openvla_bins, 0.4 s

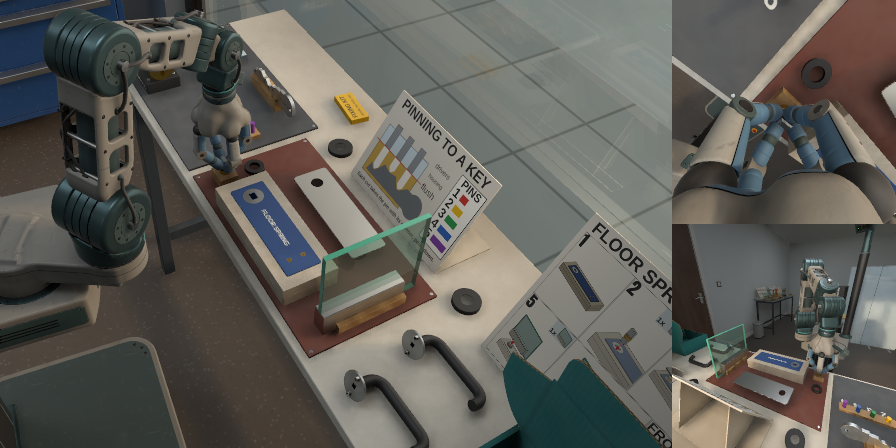R -223 -127 1355, -7 67 74, 51 66 -55, 13, tips 0 -15 157, 11 0 157, 0 17 157, -11 0 157. Base. Camera 984, 7 -67 -74

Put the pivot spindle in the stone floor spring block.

131 110 107 128 128 128 0 128 128 128 127 128 127 128 127 127 129 128 127 128 128 128
